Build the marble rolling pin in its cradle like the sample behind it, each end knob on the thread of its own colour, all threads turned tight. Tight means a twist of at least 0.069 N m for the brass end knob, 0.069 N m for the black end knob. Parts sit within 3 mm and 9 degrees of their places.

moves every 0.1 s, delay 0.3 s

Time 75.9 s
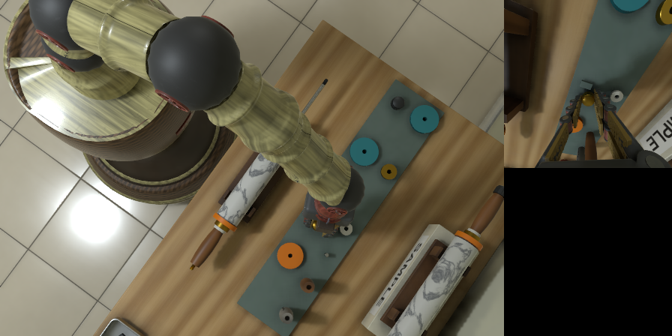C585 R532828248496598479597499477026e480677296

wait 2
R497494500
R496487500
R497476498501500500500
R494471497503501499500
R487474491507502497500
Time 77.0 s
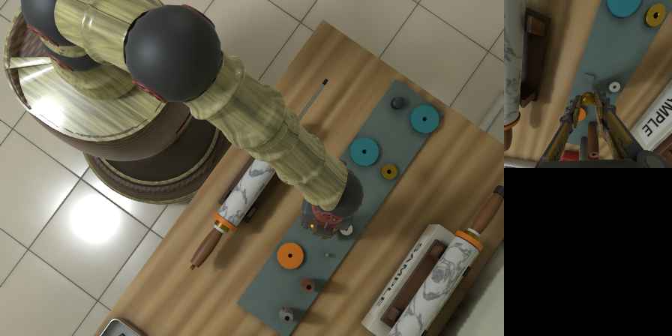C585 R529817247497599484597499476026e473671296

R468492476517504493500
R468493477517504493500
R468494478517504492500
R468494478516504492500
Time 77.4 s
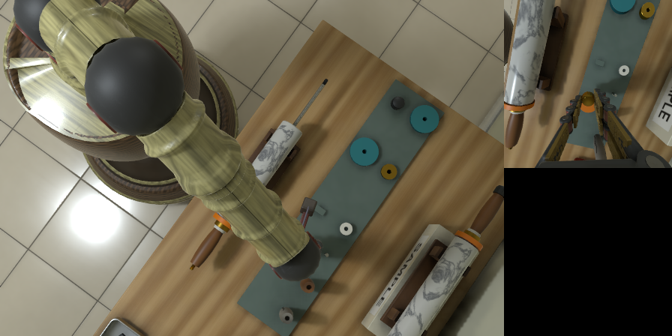C585 R517814237508599507595495471026e463669286

R468494478516503493500
R468495479517503493500
R468496480517504493500
R468497481517504493500
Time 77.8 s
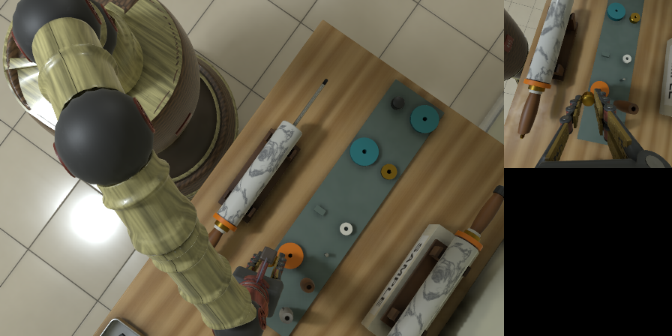C585 R503811228521593531593491463026e454673272

R467497483517504493500
R467499485517503493500
R466502487517503493500
R466504488517504493500
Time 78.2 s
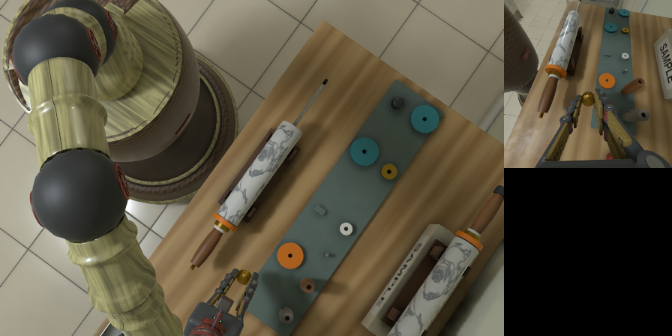C585 R490810218533579551589491456026e445682256

R466505490517504493500
R465506492517503493500
R465507493517503493500
R465509494517504493500
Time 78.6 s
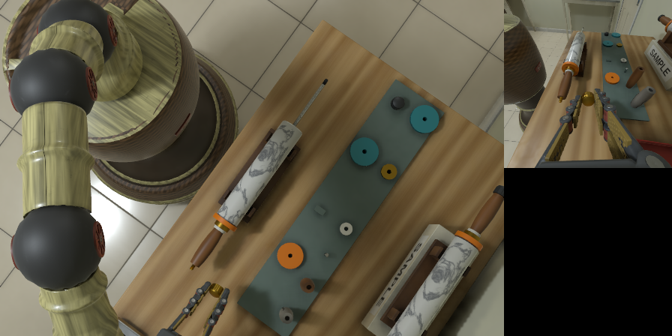C585 R475810212544560567586493449026e435696241

R467509496516504493500
R475508501514503494500
R485507506510502496500
R497505511505501498500
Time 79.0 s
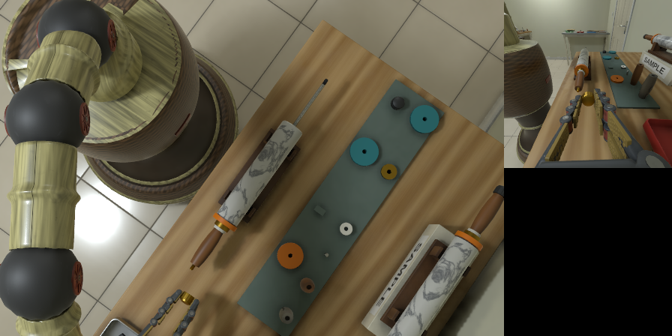C585 R460814208554537576582497443026e423714230

R504502512
R505500509
hold
hold
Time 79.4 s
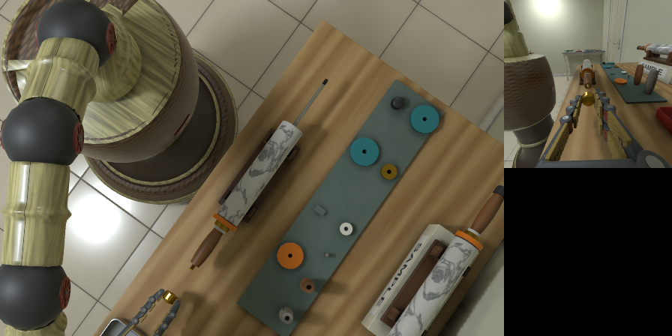C585 R453817209559521578580500440026e417725226

hold
hold
hold
hold
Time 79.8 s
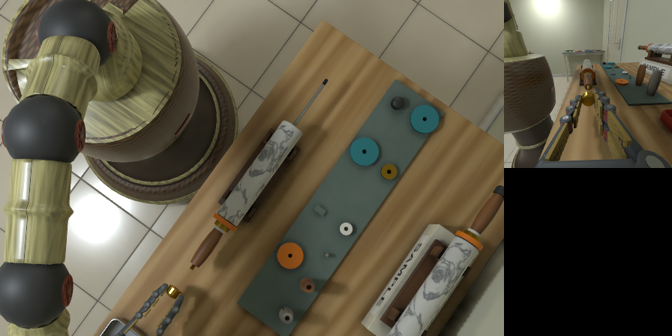C585 R454818211559521578580500440026e418725226

R501498503
hold
hold
hold
R502498504
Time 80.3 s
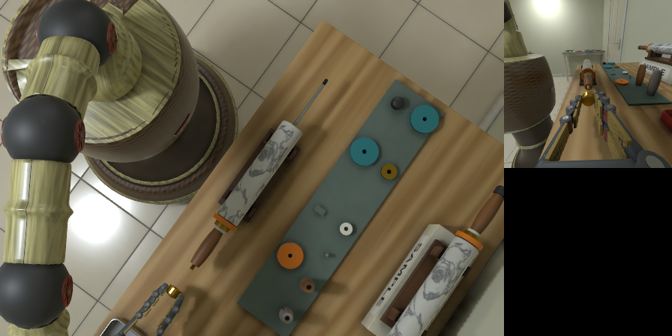C585 R454818211559521578580500440026e418724227

R505498508
R509498514
R512498516
R511498515
R507498510
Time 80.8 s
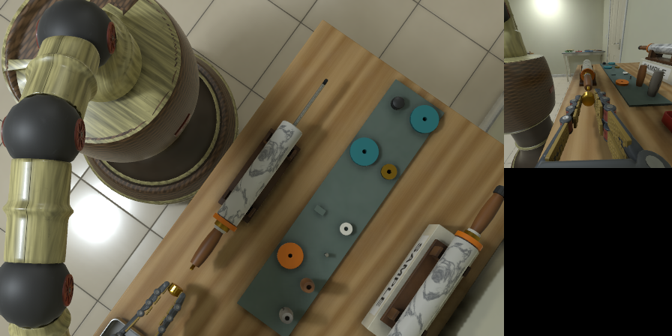C585 R456818212559521578580500440026e418724227

R504499507
R503500507
R504501507
R504501507
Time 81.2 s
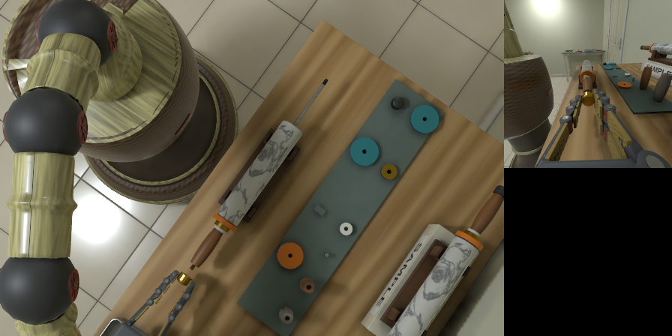C585 R460818218558521578580500440026e421720228

R504500508
R504498508
hold
R501497502
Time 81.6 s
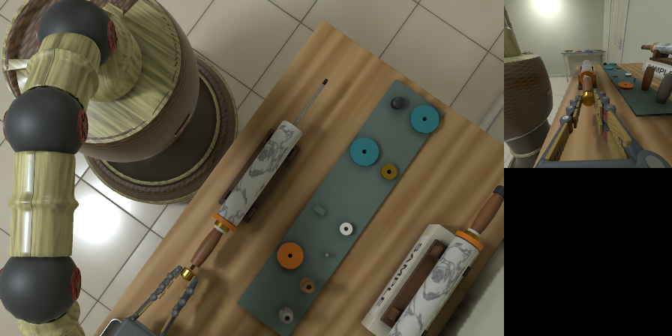C585 R462819220559521578580500440026e422720229

hold
hold
hold
hold
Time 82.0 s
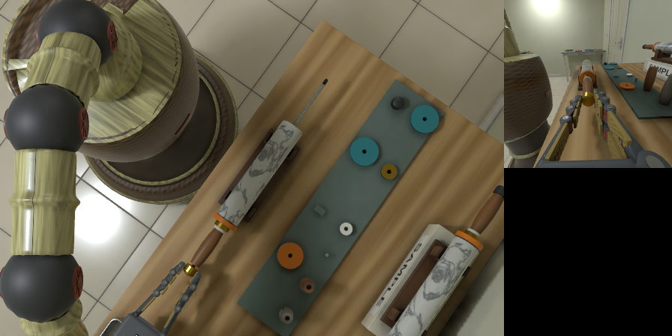C585 R463819222558522578580500440026e423719229

R501497503
R501497504501500501500
R502498504505500506500
R502498503509500512500
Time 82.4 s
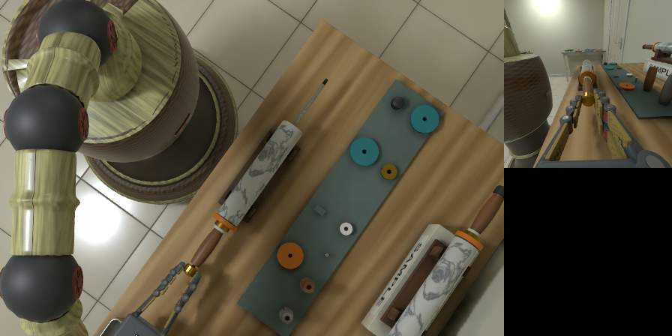C585 R463819222558522578580500440026e423719229

R502498503511500515500
R502498504512500515500
R501498504512500515500
R501498504511500514500
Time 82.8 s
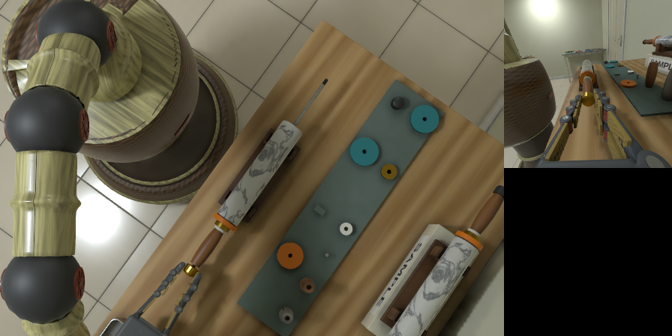C585 R463819222556522580580511441026e424719229

R501497504507500509500
hold
R501498504
hold
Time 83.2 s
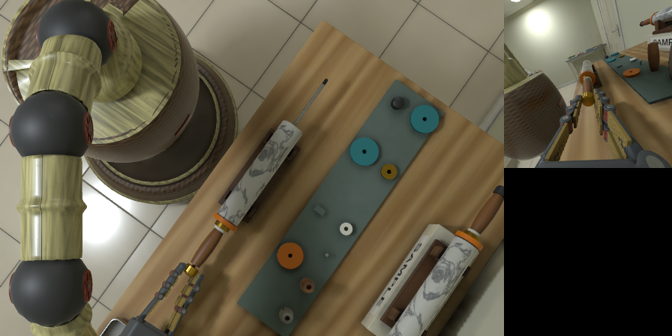C585 R463819221552520583575537445026e426721228

hold
hold
hold
hold
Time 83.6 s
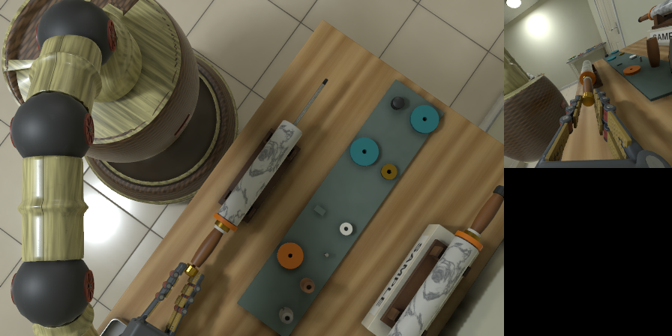C585 R463819221551520584574540446026e426722228

R499497501
R498497499
R497498499
R497498499
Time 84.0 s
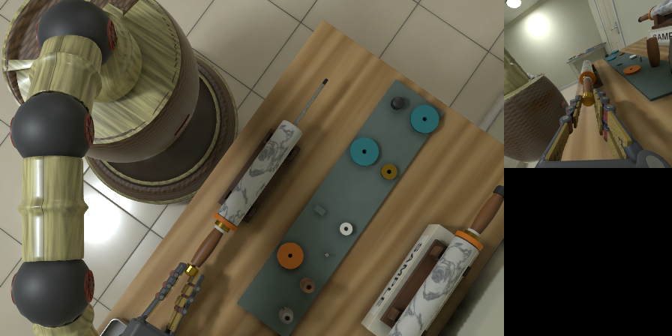C585 R463819221551520584574540446026e426722228

hold
hold
hold
hold
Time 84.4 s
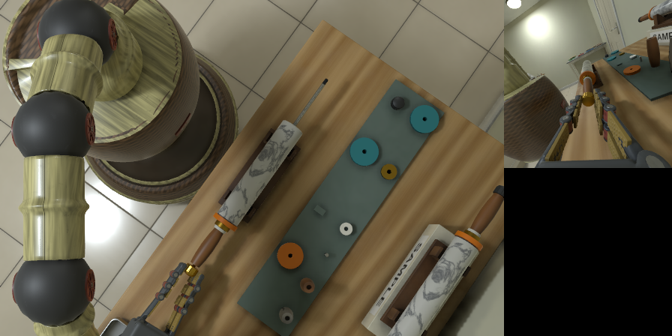C585 R463819221551519584574541446026e426722227

hold
hold
R498497500499505500500
R499497502500510503505
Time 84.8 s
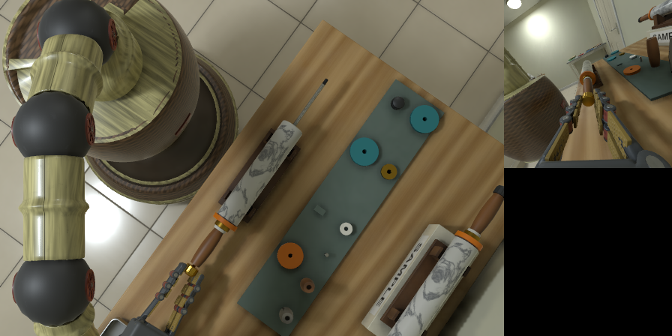C585 R463819221551519584574541446026e426722227

R499497503510512519500
R500497502523512535500
R501498502530512543500
R501498501531513544500
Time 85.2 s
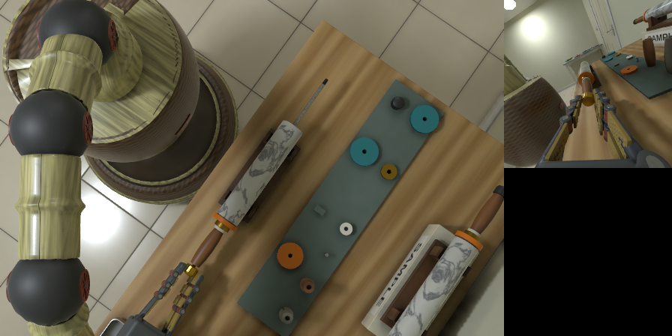C585 R463819221556520580569542441026e424720228

R500498502531513544500
R500497502531512545500
R500497502531512545500
R500498502529511541510
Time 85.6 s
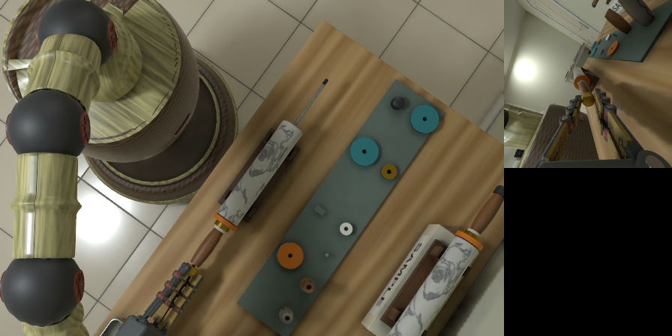C585 R463819222558520579523589461027e423719228

R500498502519507526500
hold
hold
R499499501497499497500
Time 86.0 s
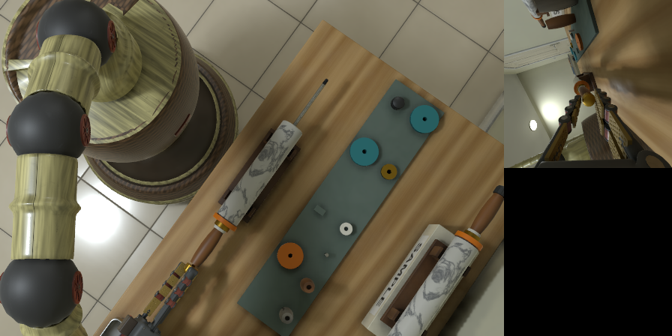C585 R463819222558521579460591506031e423718228

R499498501487495482500
R500498502475491466500
R500498502469489457500
R500498502468489456500
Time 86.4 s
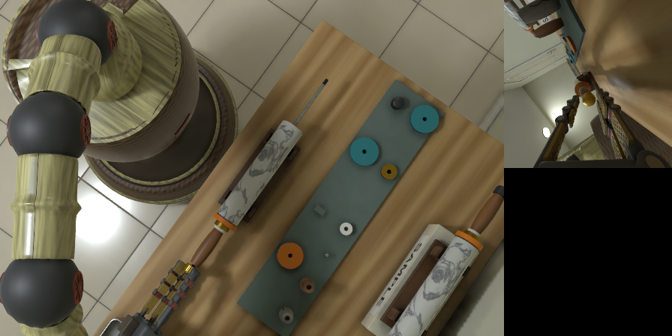C585 R463819222558521579453588511037e423718228

R499498501468488456500
R499499501468488455500
R500499501468488455500
R500498501468488456500
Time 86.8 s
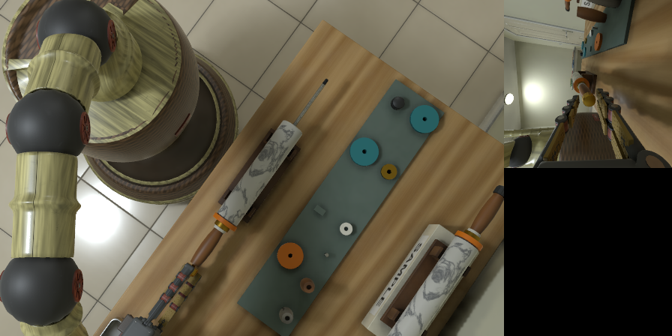C585 R463819222558521578508595469037e423718228

R500498502468488456500
R500498502468488456500
R500498502469488455500
R499498501468488455500
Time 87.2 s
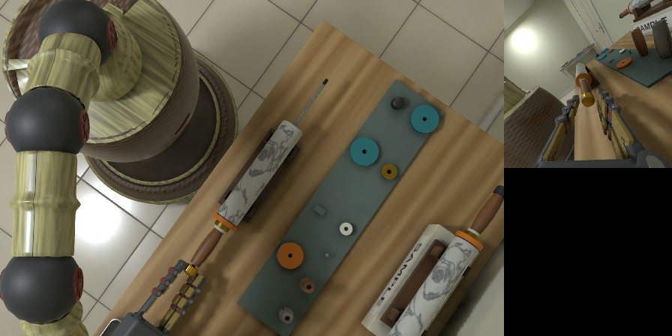C585 R463819222558521579565547440037e423719229

R499499501468488456500
R500498501468489456500
R500498501468488456500
R500498502468488456500
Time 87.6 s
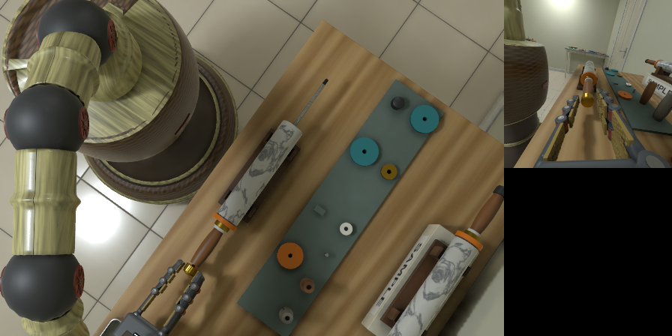C585 R463819222558521579580469449037e423720230

R500498502468488456500
R500499502468488455486
R499499501468488455500
R499498501470489459500
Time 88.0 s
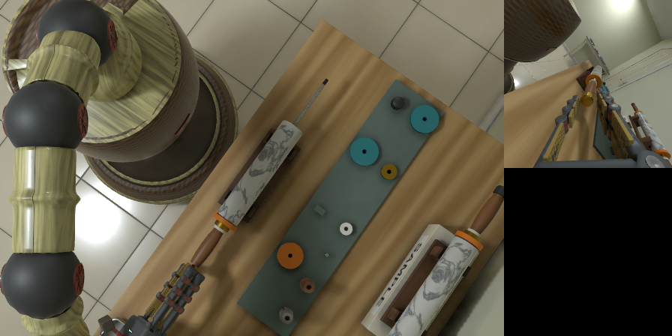C585 R463819222558521579545411491037e423720231

R500498501481493474500
R500498501495498493500
R500498502512504516500
R500497502525509535500
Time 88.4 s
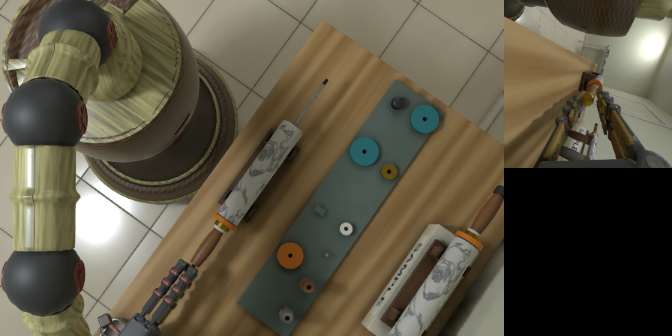C585 R463819222558521579482409537036e423721231

R500497502531512543500
R500497502531512545495
R500498502532512545500
R500498502532512544500
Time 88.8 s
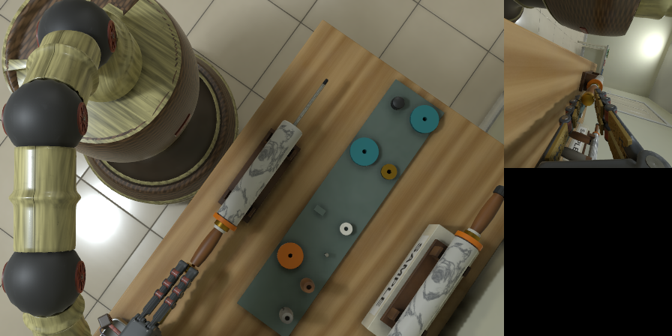C585 R463819222558521579499403526028e423721231

R500498502532512544500
R500498501532512544500
R500498501532512544500
R500498501532512544500
